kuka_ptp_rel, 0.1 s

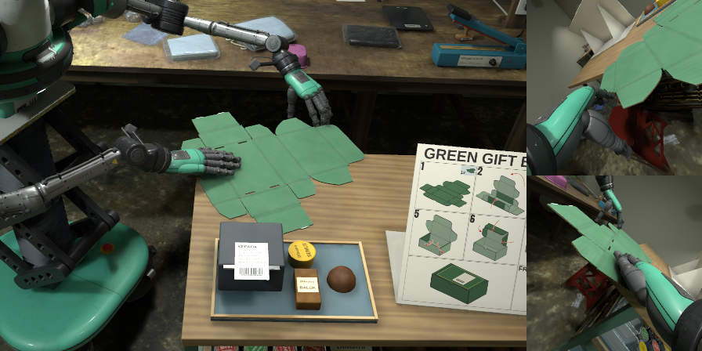R joints 47 34 -63 110 32 -42 19, 486 48 779, 20 23 -95, 61 73 31, 30, tips 56 104 74, 27 144 96, 4 154 101, -18 145 98, -39 122 87. L joints 42 55 -27 74 87 -45 -37, 633 387 804, 23 -11 -97, -86 44 -25, 96, tips 15 12 123, 21 -106 124, 4 -106 125, -13 -107 122, -28 -104 102. Torso joints 204. Base. Camera 976 -828 1639, -27 72 -64, 92 39 6

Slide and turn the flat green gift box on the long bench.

R: PTP_REL {A1 -0.37, A2 0.18, A3 0.05, A4 0.65, A5 -0.51, A6 -0.25, A7 0.38}
R: GRIP(27.3)
R: SET_middle({middle_x -0.6, middle_y -1.0, middle_z 0.4})
R: SET_little({little_x -0.6, little_y 0.4, little_z -1.0})
L: PTP_REL {A1 1.65, A2 -1.55, A3 -0.61, A4 -1.64, A5 -0.58, A6 -0.58, A7 -0.62}
